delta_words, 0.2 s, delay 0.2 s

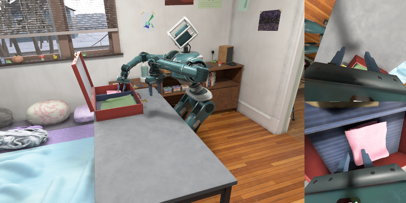R -319 616 1690, -29 95 -8, -91 -30 -27, 36. L -2 473 1218, 0 100 0, -81 0 -59, 59. Base. Camera 666, -2 40 92, 100 5 0

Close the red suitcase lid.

R right 3 up 38 near 1 tipleft 1 L right 0 B500500500
